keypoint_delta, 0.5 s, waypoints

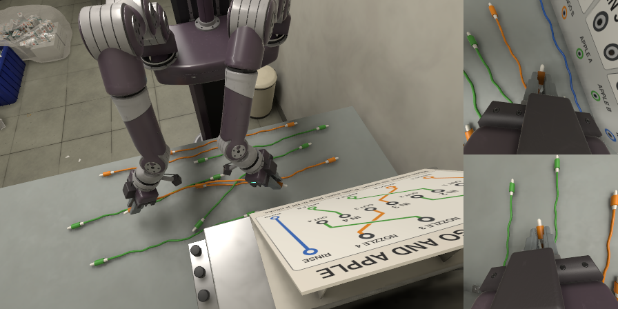R -315 693 219, -50 82 -29, -49 1 87, 15. L 111 693 290, 57 81 -12, -25 3 -97, 15. Base. Camera 1625, -3 87 49, 100 4 0

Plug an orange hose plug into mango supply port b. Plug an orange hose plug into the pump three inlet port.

R618457559556500466555499425 L563484529486496474494493439 B500500500
